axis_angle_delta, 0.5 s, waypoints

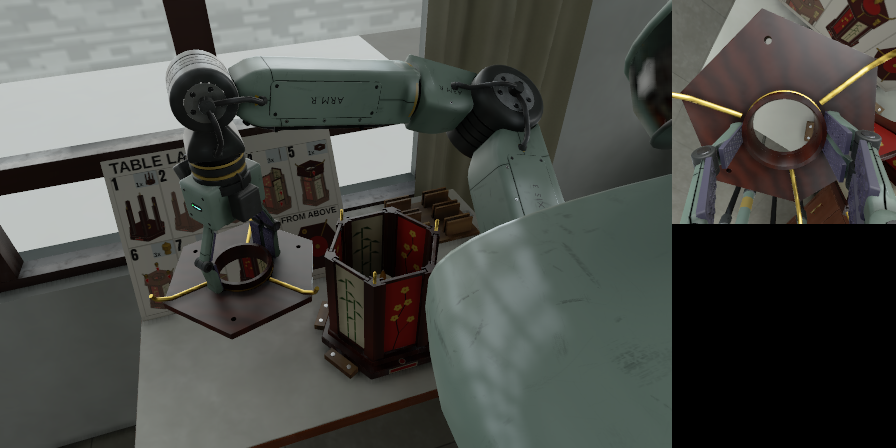R 542 280 233, 1 0 -100, 58 -81 0, 83. Base. Camera 62 263 653, 76 -19 -62, -28 -96 -4

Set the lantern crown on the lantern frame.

position: 0.8 -15.9 2.6; rotation: -0.02 0.02 -1.00 12.6; gripper: 7.3
base: 0.0 0.0 0.0
